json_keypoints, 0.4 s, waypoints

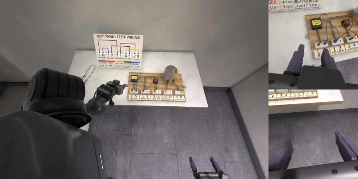R 492 -102 1061, 33 68 -65, 94 -32 14, 94. L 218 444 1097, 43 51 -74, 76 -65 0, 40. Base. Head 71 63. Camera 180 60 1770, 15 43 -89, 95 -33 0
{"right": {"points": [452.8, -184.0, 1139.3, 438.7, -83.9, 1053.2, 545.6, -120.3, 1068.8]}, "left": {"points": [166.2, 382.9, 1186.0, 241.2, 424.7, 1096.8, 195.4, 463.8, 1097.1]}, "base": [0.0, 0.0, 0.000], "head": [1.238, 1.099]}

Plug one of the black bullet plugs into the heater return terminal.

{"right": {"points": [454.5, -183.2, 1139.8, 440.7, -82.9, 1053.7, 547.5, -119.4, 1069.5]}, "left": {"points": [167.6, 383.3, 1186.5, 242.8, 425.0, 1097.5, 197.1, 464.2, 1097.6]}, "base": [-25.2, 10.5, -0.029], "head": [1.236, 1.099]}
